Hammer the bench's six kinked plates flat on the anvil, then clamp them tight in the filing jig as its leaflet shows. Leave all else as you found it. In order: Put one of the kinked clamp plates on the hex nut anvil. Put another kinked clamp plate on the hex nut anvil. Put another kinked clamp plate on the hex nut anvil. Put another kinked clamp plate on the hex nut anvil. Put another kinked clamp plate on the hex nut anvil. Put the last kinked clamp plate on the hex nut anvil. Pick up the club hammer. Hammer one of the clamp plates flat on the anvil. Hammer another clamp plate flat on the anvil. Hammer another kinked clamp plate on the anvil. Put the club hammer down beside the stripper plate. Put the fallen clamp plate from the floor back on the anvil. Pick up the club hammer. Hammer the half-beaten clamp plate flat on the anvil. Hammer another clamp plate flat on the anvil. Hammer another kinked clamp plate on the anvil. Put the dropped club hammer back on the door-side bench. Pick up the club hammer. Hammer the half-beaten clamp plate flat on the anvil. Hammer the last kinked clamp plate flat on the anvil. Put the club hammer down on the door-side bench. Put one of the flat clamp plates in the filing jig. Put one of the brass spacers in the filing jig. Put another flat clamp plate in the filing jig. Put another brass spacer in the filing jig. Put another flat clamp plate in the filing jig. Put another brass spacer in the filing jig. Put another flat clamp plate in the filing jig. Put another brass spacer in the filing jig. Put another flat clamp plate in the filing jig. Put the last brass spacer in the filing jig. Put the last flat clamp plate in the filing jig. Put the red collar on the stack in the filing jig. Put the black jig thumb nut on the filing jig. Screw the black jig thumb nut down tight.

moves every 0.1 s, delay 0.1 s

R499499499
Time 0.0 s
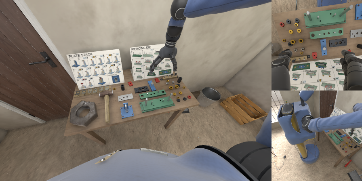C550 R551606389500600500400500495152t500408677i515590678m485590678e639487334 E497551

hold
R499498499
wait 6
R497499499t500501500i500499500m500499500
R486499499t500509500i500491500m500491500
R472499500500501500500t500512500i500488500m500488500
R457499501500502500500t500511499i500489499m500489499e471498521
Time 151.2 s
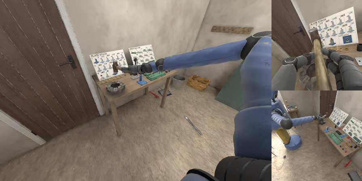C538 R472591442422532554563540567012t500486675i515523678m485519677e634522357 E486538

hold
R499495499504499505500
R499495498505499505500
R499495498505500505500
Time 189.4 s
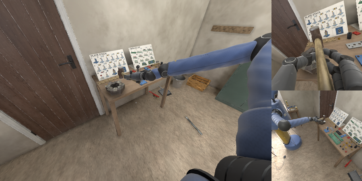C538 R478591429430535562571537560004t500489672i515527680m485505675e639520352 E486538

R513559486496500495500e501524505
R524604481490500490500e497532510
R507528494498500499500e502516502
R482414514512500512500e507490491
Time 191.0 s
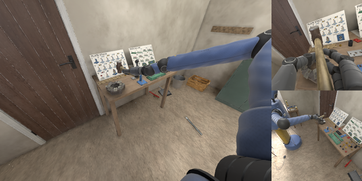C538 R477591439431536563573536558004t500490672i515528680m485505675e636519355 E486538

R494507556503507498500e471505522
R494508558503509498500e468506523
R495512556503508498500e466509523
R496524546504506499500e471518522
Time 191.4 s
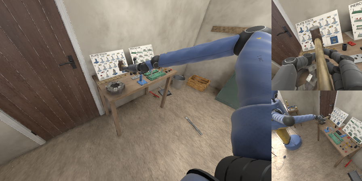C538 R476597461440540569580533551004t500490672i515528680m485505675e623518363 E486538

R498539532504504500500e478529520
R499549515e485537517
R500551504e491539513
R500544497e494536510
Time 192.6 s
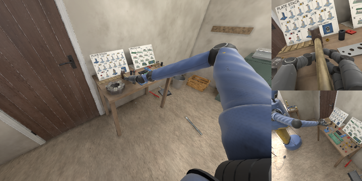C538 R475630470443540572582531548004t500490672i515528680m485505675e613536373 E486538

Re500508501
R500496498503500502500
hold
R500495499503500502500
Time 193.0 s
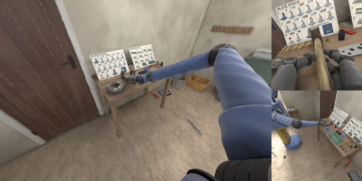C538 R476630470443539572582531548004t500490672i515528680m485505675e613537373 E486538

hold
R500496498503500502500
hold
hold
hold
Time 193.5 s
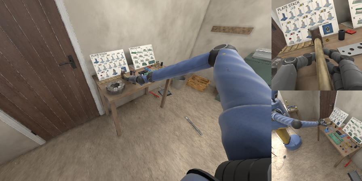C538 R476630470442538572582532548004t500490672i515528680m485505675e614537372 E486538

Rt500515493i500472490m500491496
R499497499500500499500t500507497i500486496m500496498
Rt500499500i500500501m500499500
Rt500498500i500502500m500502500
Rt500497500i500502500m500503500
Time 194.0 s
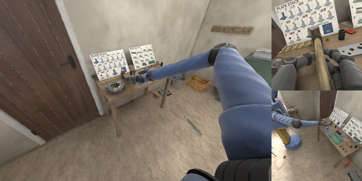C538 R476630470443540571582531548008t500488673i515530681m485507675e613536373 E486538

Rt500497500i500503499m500504500
Rt500489502i500506498m500516501
Rt500480503i500511498m500522501
Rt500481503i500507498m500528501
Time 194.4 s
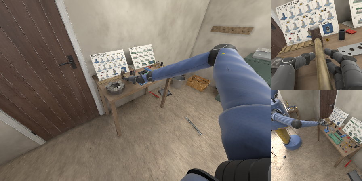C538 R476630470442539572582531548028t500477674i515536679m485520676e613537373 E486538

Rt500487502i500500499m500527500
Rt500494501m500511501
Rt500497501m500500501
Rm500494501
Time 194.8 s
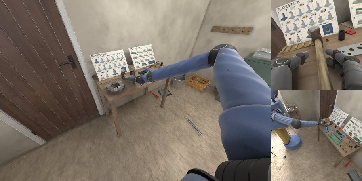C538 R476630470443539572582531548051t500464677i515536678m485539678e613537373 E486538

hold
hold
Rm500498500
hold
hold
Rm500498500
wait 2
Rm500498500
hold
Rm500498500
hold
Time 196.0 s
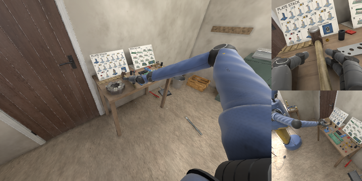C538 R476630470443539572582531548050t500463677i515536678m485535678e613537373 E486538

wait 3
R500498499499500499500
R500498499499500498500
R500498499
hold
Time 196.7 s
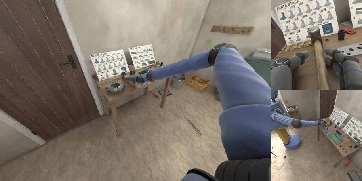C538 R476630470443541572582530548049t500463677i515536678m485535678e613536373 E486538

Rm500500499
Rt500501500i500499500m500498500
R501502497501500502500t500503499i500498499e506514499
R505507495503500506500t500509498i500493499m500493499e516534496
R509510494504500508500t500515496i500488497m500488497e519540494
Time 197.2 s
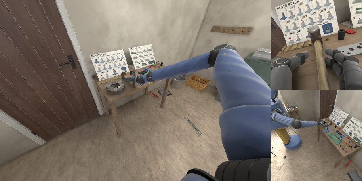C538 R477632470442538572581532549044t500467676i515534678m485532678e616541372 E486538

R510508494504499507500t500516496i500487497m500487497
R505503495504499504500t500494502i500502501m500504501
R501499497502500502500i500507502
Rt500487503
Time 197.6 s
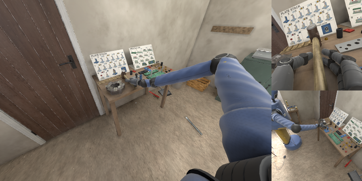C538 R479634468439531573579536550036t500470676i515529677m485529677e620548371 E486538

Rt500495501
R500499499t500499500
hold
hold
R500499499m500501500
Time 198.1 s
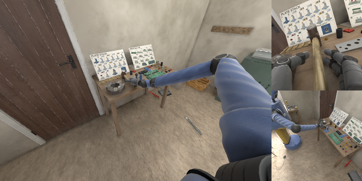C538 R479634468439531573579536550043t500466677i515532678m485531678e620548371 E486538

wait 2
Rt500501500m500501500
Rt500505500i500496500m500496500
R499499499
Rt500505500i500496500m500496500
Rt500505500i500496500m500496500
Rt500505500i500496500m500496500
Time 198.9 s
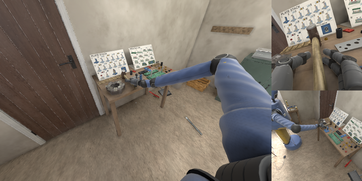C538 R479634468439531573579536550033t500472677i515528678m485527678e620549371 E486538

Rt500505500i500496500m500496500
Rt500505500i500496500m500496500
Rt500505500i500496500m500496500
Rt500505500i500496500m500496500
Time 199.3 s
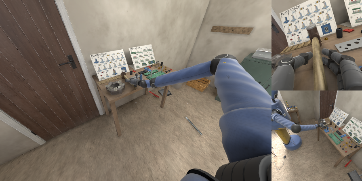C538 R479634468439531573579536550022t500478677i515523678m485522678e620549371 E486538

Rt500502500i500496500m500496500
Rt500499499i500496500m500496500
Ri500501500m500496500
Rm500496500
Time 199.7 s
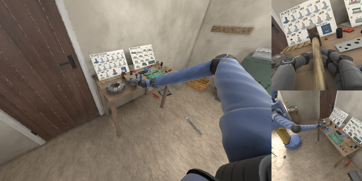C538 R479634468439531573579536550019t500478676i515521678m485518678e620549371 E486538

Rm500496500
Rt500499500m500496500
Rt500501500i500499500m500499500
Rt500503499i500496499m500498499
Ri500497499m500499499
Ri500497499m500498499
Rt500503500
Rt500504499i500497499m500497499
hold
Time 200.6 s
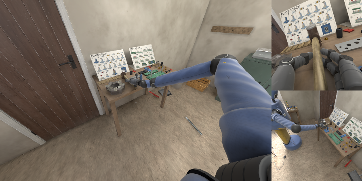C538 R479634468439531573579536550015t500479676i515520678m485514678e620549371 E486538

Ri500496499m500496499
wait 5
R499497499
hold
hold
hold
Rt500505498i500495498m500496498
Rt500511496i500490497m500491496
Rt500517493i500486495m500487494
hold
Ri500486495m500488495
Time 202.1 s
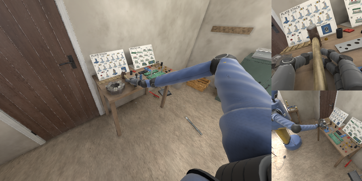C538 R479634468439531573579536550013t500481675i515520677m485513677e620549371 E486538

hold
R500496498
R500484498500499500500m500489496
R499469499500498500500t500517493i500485495m500488495
R500453499500497501500t500519492i500482494m500486495
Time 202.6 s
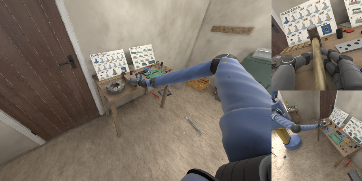C538 R479630467439532572578536551012t500482675i515521678m485513677e622546369 E486538

R499438498502497502500t500521490i500480492m500483492e514475490
R500433491502496503500t500521489i500478491m500481491e515474488
R499437483502495504500e518479486
R500449471503494504500e523487483
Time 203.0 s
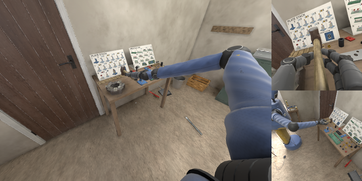C538 R479610465435533569576537553011t500483675i515521678m485514677e628533364 E486538

R500460460503494504500e523495483
R499470451503494504500e525500482
R499475449503495504500e523504483
R499482452503496504500e520505485
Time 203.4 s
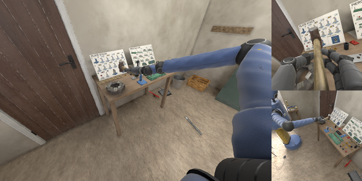C538 R480596449430532563571539558011t500484675i515522678m485514677e638528356 E486538

R499484458503497504500
R498486466503497503500
R498487474
R498491485
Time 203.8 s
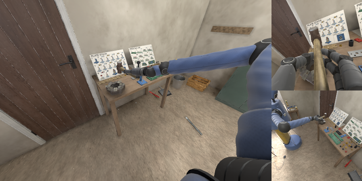C538 R480591433427532561568540561011t500484675i515522678m485514677e643527352 E486538

hold
hold
R499496499504499504500
R499495498505499505500
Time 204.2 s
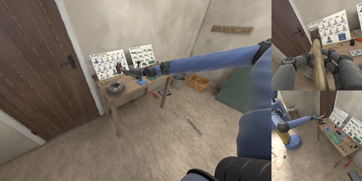C538 R479591430427532560568540561011t500484675i515522678m485514677e644527351 E486538

hold
hold
hold
R499496498504500504500
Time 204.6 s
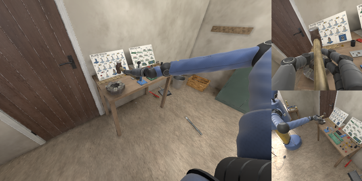C538 R479591430426530560567540562011t500484675i515522678m485514677e644529351 E486538

R498497496507501503500
R498499493511501501500
R504536486506500496500e497513505
R518601476495500488500e496523508
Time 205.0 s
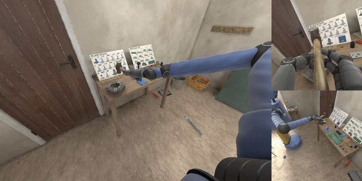C538 R479592429427527563568535564011t500484675i515521678m485514677e643530352 E486538

R515578482495500492500e499522505
R492462506507500507500e504502497
R480399517512500513500e503484494
R483419511510500510500e502488496
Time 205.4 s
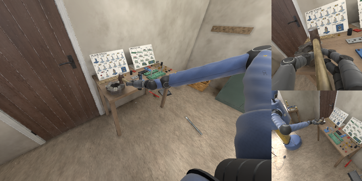C538 R481603427428530563570533564009t500485674i515523678m485512677e642530352 E486538

R502512492501499499500e502511500
R519596481491500490500e502530505
R516577485493500493500e502525504
R493463506506500507500e503501497
